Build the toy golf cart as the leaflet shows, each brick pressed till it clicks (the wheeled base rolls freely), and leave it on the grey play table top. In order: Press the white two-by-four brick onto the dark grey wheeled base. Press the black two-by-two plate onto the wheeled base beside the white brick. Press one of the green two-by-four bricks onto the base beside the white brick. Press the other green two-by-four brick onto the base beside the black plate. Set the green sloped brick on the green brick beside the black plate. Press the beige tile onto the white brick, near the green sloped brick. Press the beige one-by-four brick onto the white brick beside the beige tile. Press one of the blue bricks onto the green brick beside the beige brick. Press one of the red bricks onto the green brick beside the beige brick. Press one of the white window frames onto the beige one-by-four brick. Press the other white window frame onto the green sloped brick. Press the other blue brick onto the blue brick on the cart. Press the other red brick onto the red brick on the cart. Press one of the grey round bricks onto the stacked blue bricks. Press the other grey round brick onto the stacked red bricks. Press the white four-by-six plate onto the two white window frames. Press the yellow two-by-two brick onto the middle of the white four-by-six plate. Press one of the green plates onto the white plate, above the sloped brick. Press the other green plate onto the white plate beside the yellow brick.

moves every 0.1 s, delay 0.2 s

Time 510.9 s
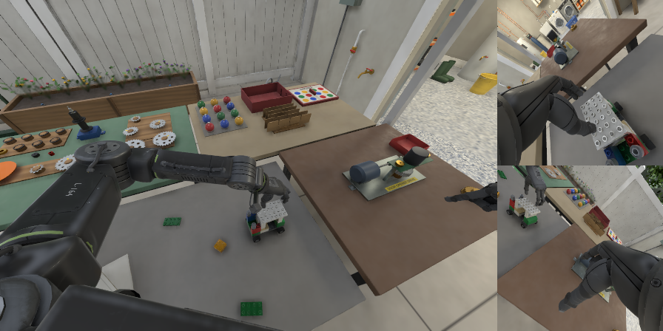C549 R618582292500600500457500590060t513490603i513587605m505536562r492534555l482533550e623531198 L521623323501600500406501466052t513492605i520426605m505428605r492467556l482467550e424569313 E510548

Lt500498500i500504500m500503500r500499500l501500500
Li500504500
Li500500499m500501500r500500501l500500501
Lt500496500i500501500m500501500r500500499l500500499
Lt500501500r500501500l500500501
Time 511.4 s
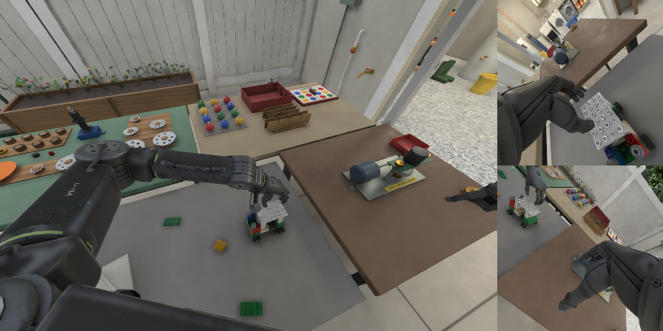C549 R618582292500600500457500590060t513490603i513587605m505536562r492534555l482533550e623531198 L521623323501600500406501466044t513487605i520430605m505431605r492466555l482467549e424569313 E510548

Li500503500
Li500502500l500500501
Li500501500
Lr500499500
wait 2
B493500507
B480499520
B465498536
B452496549
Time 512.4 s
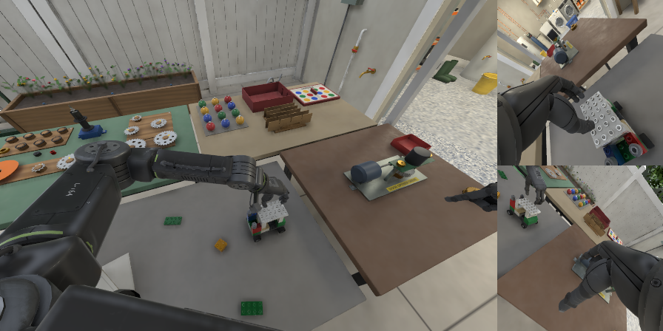C549 R617583291500600499457501590060t513490603i513587605m505536562r492534555l482533550e622531196 L520624321500600500406500466045t513489605i520432605m505432605r492466556l482467550e425569313 E510548

B444495557
B443495559
B447496555
B457497546
B470498532
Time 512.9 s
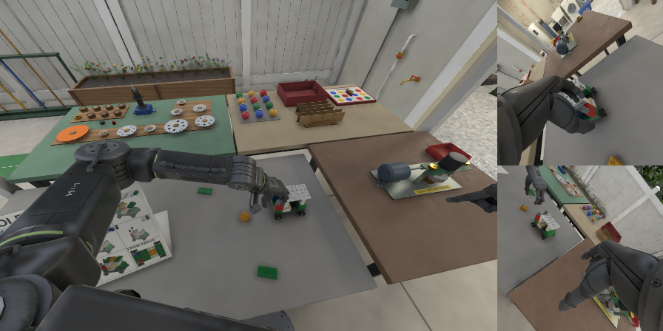C549 R618582292500600500457500590060t513490603i513587605m505536562r492534555l482533550e624531200 L521623323501600501406501466045t513489605i520432605m505432605r492466556l482467550e426570318 E510548

B487499515
hold
hold
hold
hold
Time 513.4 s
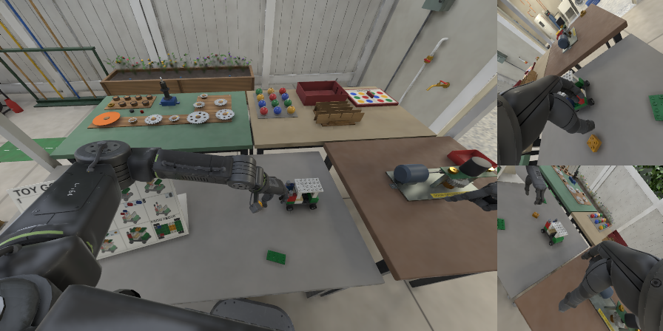C549 R618583292500600500457500590060t513490603i513587605m505536562r492534555l482533550e623531198 L521624322501600500406501466045t513489605i520432605m505432605r492466556l482467550e424569312 E510548

hold
hold
hold
hold
hold
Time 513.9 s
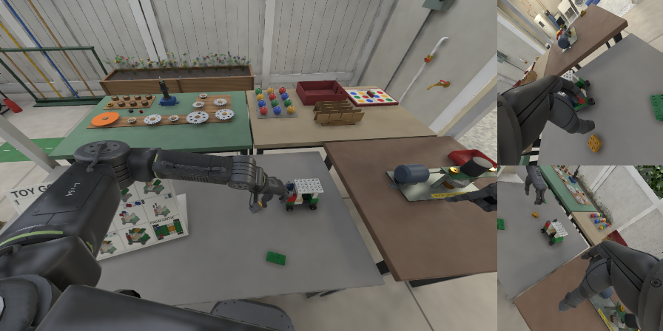C549 R618582292500600500457500590060t513490603i513587605m505536562r492534555l482533550e623531198 L521624323501600500406501466045t513489605i520432605m505432605r492466556l482467550e424569313 E510548

hold
hold
hold
hold
hold
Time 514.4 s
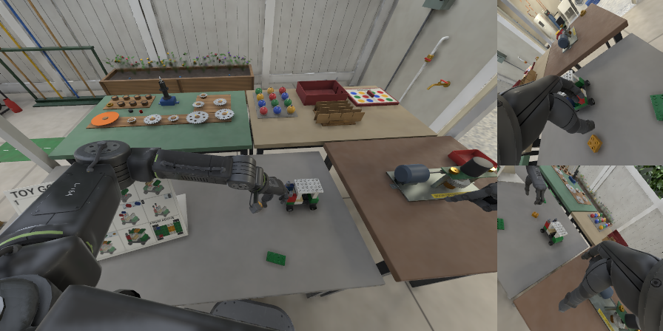C549 R618582292500600500457500590060t513490603i513587605m505536562r492534555l482533550e623531198 L521624323501600500406501466045t513489605i520432605m505432605r492466556l482467550e424569313 E510548

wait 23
L493508507500495500500
L486517516500491500500
L479527525500486500500
L475532530500483500500
L473533532500482500500
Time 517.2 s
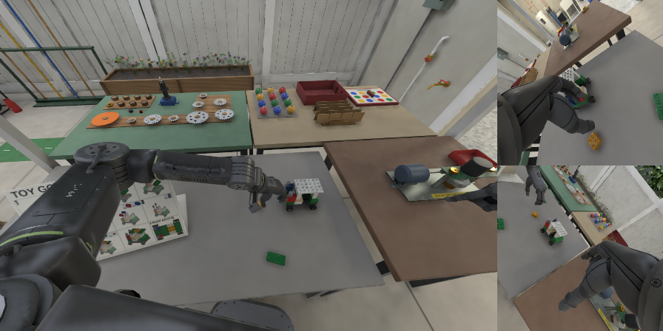C549 R618582292500600500457500590060t513490603i513587605m505536562r492534555l482533550e623531198 L518627326501600500408501460045t513489605i520432605m505432605r492466556l482467550e421572311 E510548

L473533532500482500500
L476530529500484500500
L479527524501486500500
L483521519501489501500
L487515514501491501500
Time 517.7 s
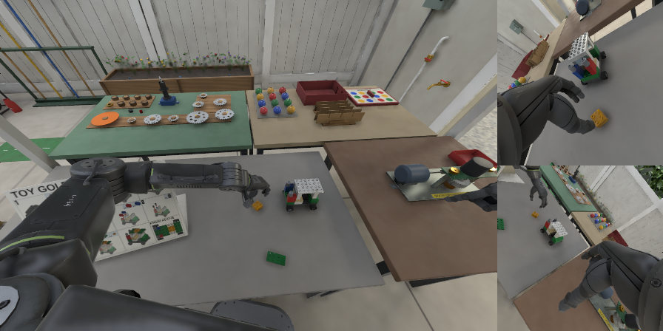C549 R618582292500600500457500590060t513490603i513587605m505536562r492534555l482533550e623531198 L507642340500600500422500437045t513489605i520432605m505432605r492466556l482467550e418579307 E510548

L492508509
L496504504500497500500
hold
hold
hold
